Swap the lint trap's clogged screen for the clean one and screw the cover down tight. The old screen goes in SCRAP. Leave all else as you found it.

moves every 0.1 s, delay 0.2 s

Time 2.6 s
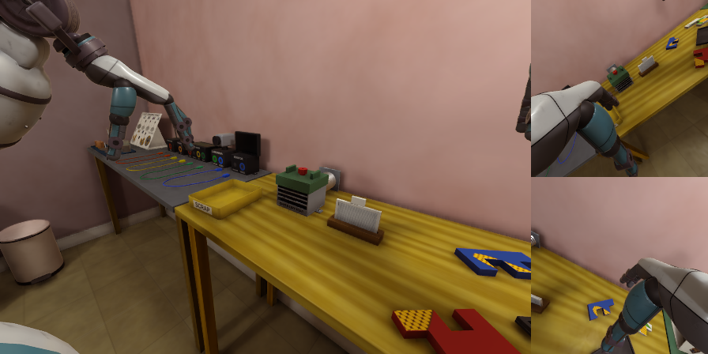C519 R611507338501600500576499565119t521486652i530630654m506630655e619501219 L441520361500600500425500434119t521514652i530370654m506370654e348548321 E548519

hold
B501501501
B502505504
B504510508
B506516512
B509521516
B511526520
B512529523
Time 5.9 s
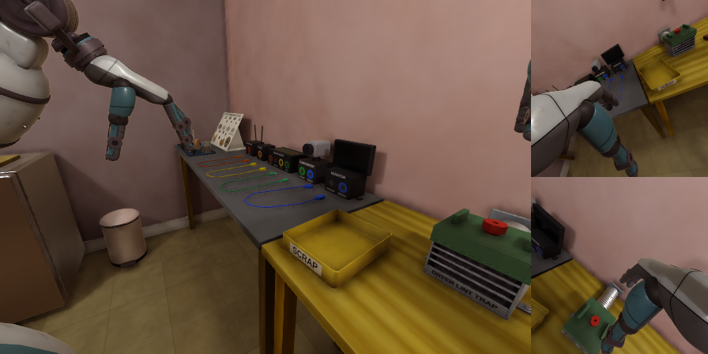C519 R610507339501600500575499566119t521486652i530630654m506630655e619501220 L440520360500600500425500434119t521514652i530370654m506370654e347548319 E547519

E377522
E380521
E401517
E436511
hold
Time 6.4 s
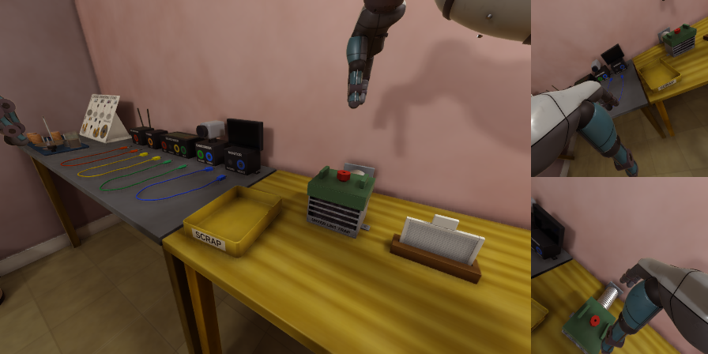C524 R541505380501600500533499594119t521486652i530630654m506630655e607499281 L382518316500600500467500406119t521514652i530370654m506370654e321546235 E518524

hold
hold
hold
hold
hold
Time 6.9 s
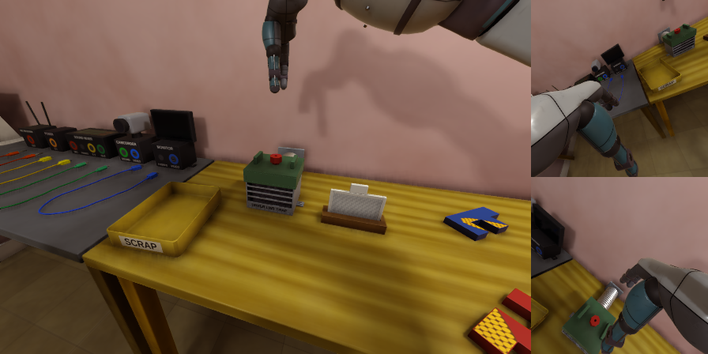C527 R507504386501600501512499599119t521486652i530630654m506630655e593498304 L366517288500600500489500401119t521514652i530370654m506370654e324545196 E505527

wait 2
L500500501
L501500501
L501500502501501500500
L501500503
L501500504501501499500
L502499505501501499500e499502505
L503499506502502499500e499504506
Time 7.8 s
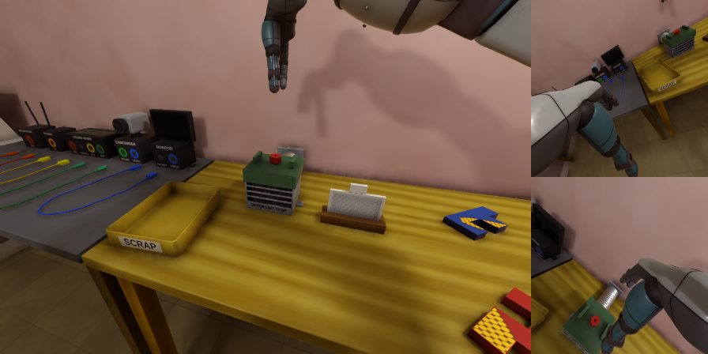C527 R507504386501600501512499599119t521486652i530630654m506630655e593498304 L366517289500600501488501401119t521514652i530370654m506370654e324545196 E505527

L503499507502502499500e499503506
L503499507502502499500e499503506
L503499507502502499500e499502506
L504499508503502499500e499504506
L505498509503502499500e498504507
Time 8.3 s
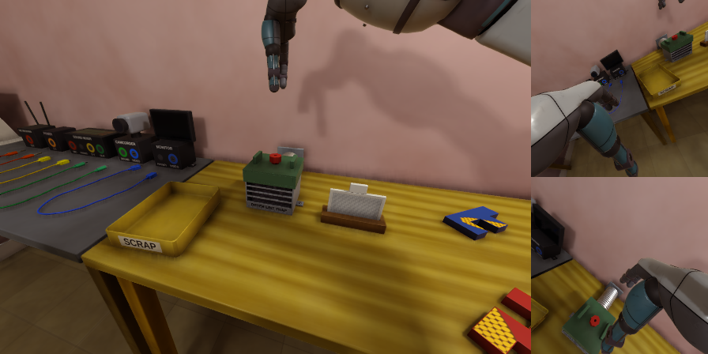C527 R507504386501600501512499599119t521486652i530630654m506630655e593498304 L368517293502600504484504401119t521514652i530370654m506370654e323547199 E505527

L505498510503502499500e498503508
L505498510503502498500e499502507
Re500500500 L505498510503503498500e499504508
L506497511504503499500e500504511
L507496511504503499500e499503509
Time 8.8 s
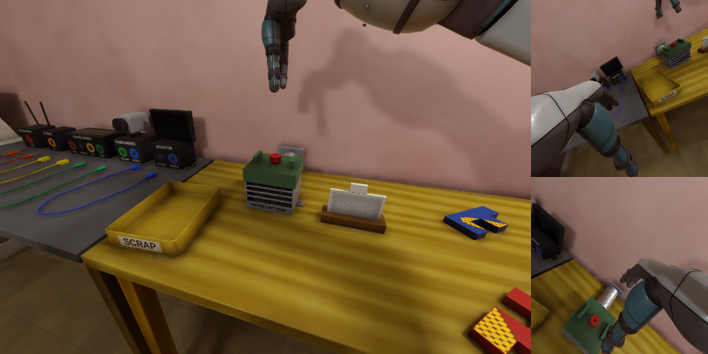C527 R507504386501600500512499599119t521486652i530630654m506630655e592497304 L370515298505600509481509402119t521514652i530370654m506370654e323547202 E505527

L507497511504503499500e500503510
L507497511504503499500e500502510
L508496512504503499500e500501510
L509496512503503498500e499502510
L509495512504503498500e500502512
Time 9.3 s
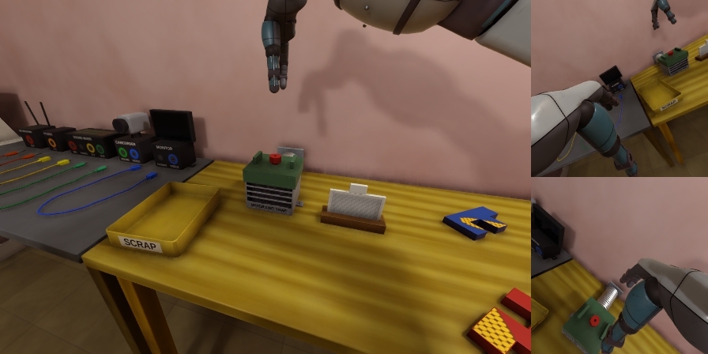C527 R507504386501600501512499599119t521486652i530630654m506630655e593498304 L374514304507599515476516404119t521514652i530370654m506370654e323550208 E505527

L509495512504503499500e500501512
L510493512504504499500e500499512
L510494511504504499500e500499511
L510493512505503499500e500501511
L511492512505503499500e500501512
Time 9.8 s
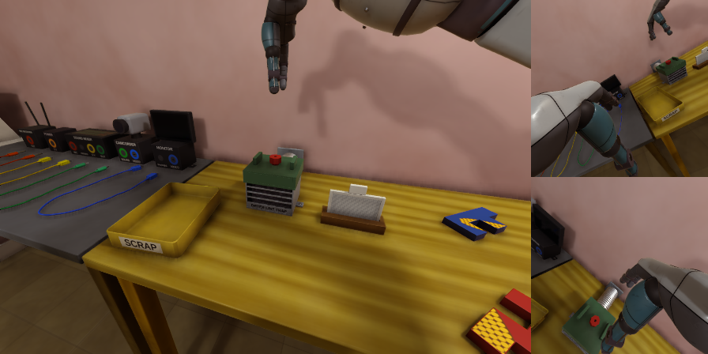C527 R507504387501600501512499599119t521486652i530630654m506630655e593498304 L380512310510597521470523407119t521514652i530370654m506370654e323550214 E505527

L512491512505504499500e500499511
L512491512505504499500e500498510
L513490512505503499500e501497513
L513490512505503500500e500496511
L513489511505504500500e501494511
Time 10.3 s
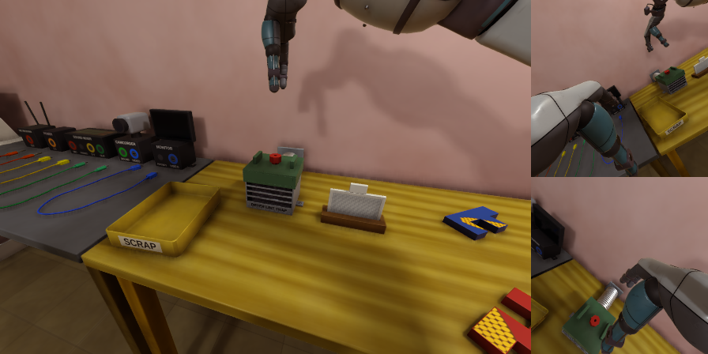C527 R507504386501600501512499599119t521486652i530630654m506630655e593498304 L386506318514595529465532412119t521514652i530370654m506370654e323549222 E505527

L513489511505504500500e501495511
L513487511506503500500e501494511
L513488510506503500500e502493510
L513488509505503500500e502492509
L512489508505503501500e502493507
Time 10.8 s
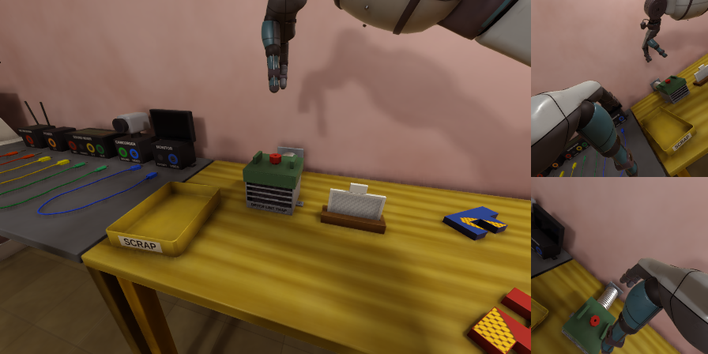C527 R507504386501600501512499599119t521486652i530630654m506630655e593498304 L393499323515592537459540418119t521514652i530370654m506370654e323545227 E505527

L511491508504502501500e501492506
Re500500500 L509493507504502501500e501495507
L506496507503501502500e501496505
L503498506503501502500e500497504
Re501501500 L502503506501500503500e500499504
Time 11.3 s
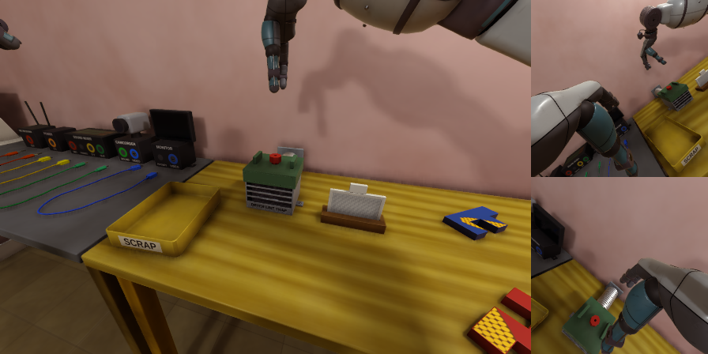C527 R507504386501600501512499599119t521486652i530630654m506630655e592498304 L398495327515589542456544422119t521514652i530370654m506370654e324542230 E505527

L501505505501500503500e500500504
Re500499500 L500508504500500504500e500502504
L498512504499500504500e501504503
Re500500500 L497512504499500504500e500504504
L497514504498499504500e501504503
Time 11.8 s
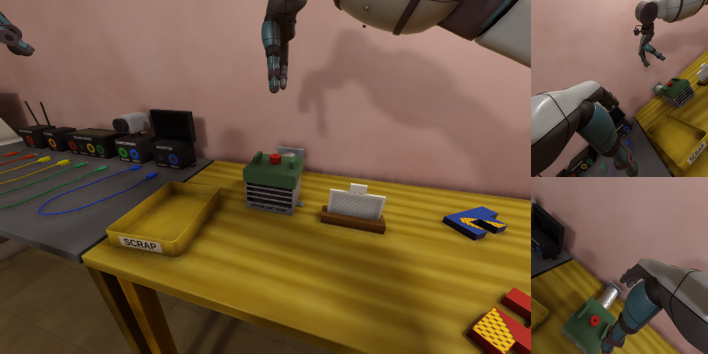C527 R507504386501600501512499599119t521486652i530630654m506630655e593498304 L399498330510590543452542423119t521514652i530370654m506370654e324542233 E505527

Re500500500 L497513504498499504500e501504504
Re500500500 L498513504498500505500e501504505
L498513504498500505500e501504506
L499512504498500505500e501502506
L499513504498500505500e501502505
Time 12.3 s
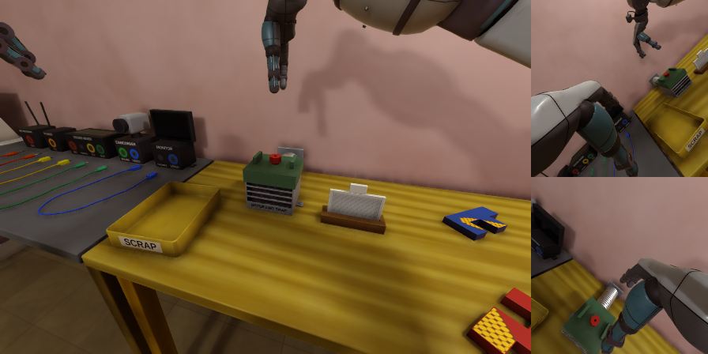C527 R507504386501600501512499599119t521486652i530630654m506630655e593498304 L397505332503591540450536421119t521514652i530370654m506370654e324544234 E505527

L499512503498500505500e501502505
L500512503498500504500e501503505
L501512503498500504500e502503508
L501512504498501505500e501502506
L501511504498501505500e501501506
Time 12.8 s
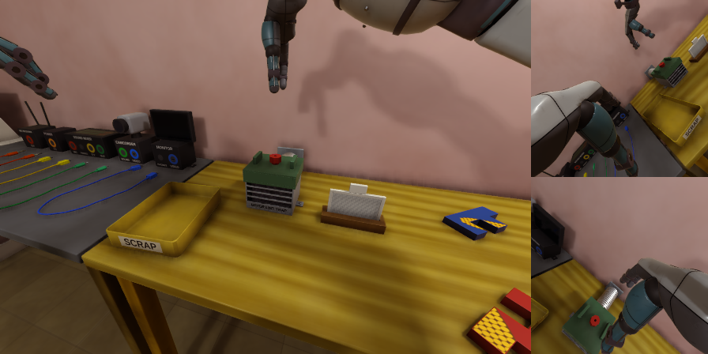C527 R507504386501600501512499599119t521486652i530630654m506630655e593498304 L397511334495593537447529420119t521514652i530370654m506370654e325546237 E505527

L501510504498501505500e501500506
L502509503499501505500e502501508
L503510503499501506500e502500508
L503509504498500505500e501501508
L503509504498500504500e502499508
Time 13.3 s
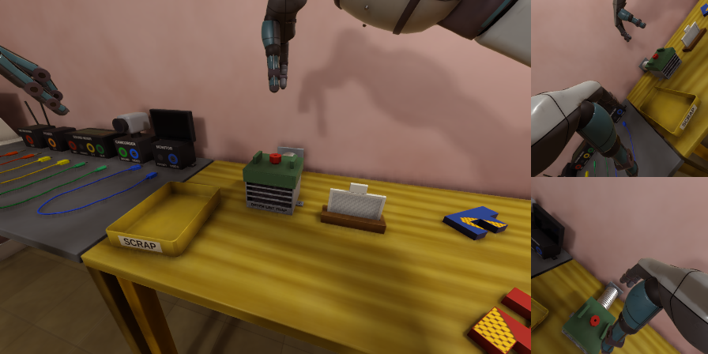C527 R507504386501600501512499599119t521486652i530630654m506630655e593498304 L397517336486593535443521421119t521514652i530370654m506370654e326547241 E505527

L504508504498501504500e502501510
L505508504498501503500
L507507505498501501500
L508507506498501500500e504501512
L510506507498501499500e503501511
